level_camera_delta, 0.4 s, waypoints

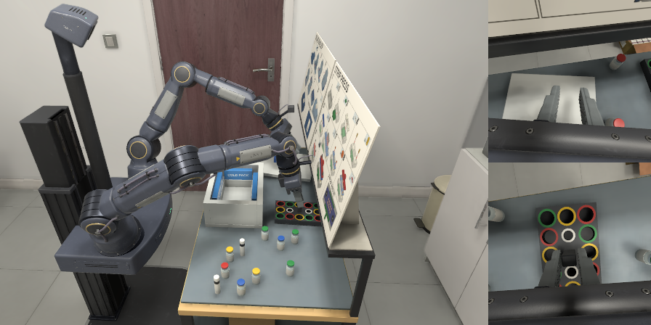R 176 701 891, 30 95 -4, -12 0 -99, 22. L 196 650 1155, 63 74 -21, -31 0 -95, 27. Base. Camera 774, -1 52 85, 100 2 0

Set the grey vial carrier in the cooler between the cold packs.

R500498500500500500478 L500500500 B500500500
